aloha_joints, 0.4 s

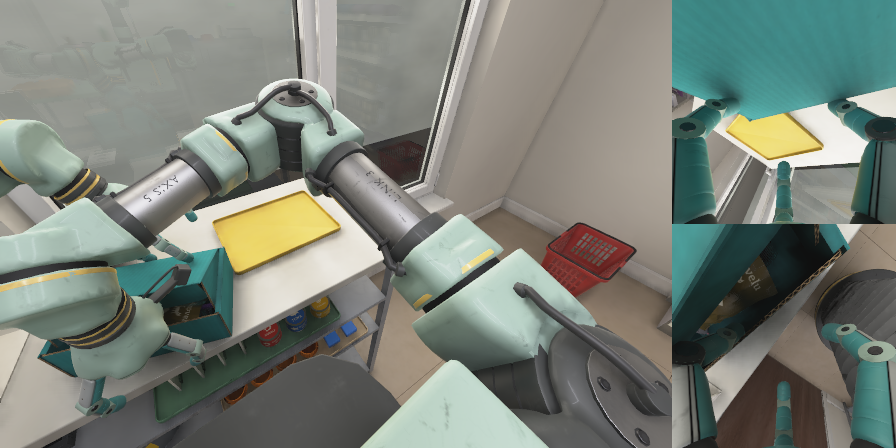R joints 106 3 -96 114 -117 95 83, 377 77 887, 18 6 -98, -98 1 -18, 96, tips 0 -57 147, 48 28 147, -49 28 147. L joints 102 18 -98 72 -83 85 95, 570 -3 930, -6 -44 -90, 32 84 -43, 108, tips 0 62 147, 53 -31 146, -54 -32 146. Torso joints 243. Base. Camera 93 -49 1288, 62 -45 -65, -59 -81 0
[1.782, 0.320, -1.708, 1.254, -1.455, 1.484, 1.666, 0.76, 0.000, 0.062, 0.147, 0.053, -0.031, 0.146, -0.054, -0.032, 0.146, 1.857, 0.051, -1.678, 1.995, -2.044, 1.659, 1.444, 0.68, 0.000, -0.057, 0.147, 0.048, 0.028, 0.147, -0.049, 0.028, 0.147, 0.243, 0.000, 0.000, 0.000]

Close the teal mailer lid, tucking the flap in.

[1.780, 0.325, -1.715, 1.279, -1.469, 1.468, 1.679, 0.82, 0.000, 0.062, 0.147, 0.070, -0.023, 0.144, -0.054, -0.031, 0.146, 1.845, 0.069, -1.672, 1.981, -2.028, 1.655, 1.430, 0.68, 0.000, -0.057, 0.146, 0.048, 0.028, 0.147, -0.050, 0.028, 0.146, 0.243, 0.000, 0.000, 0.000]
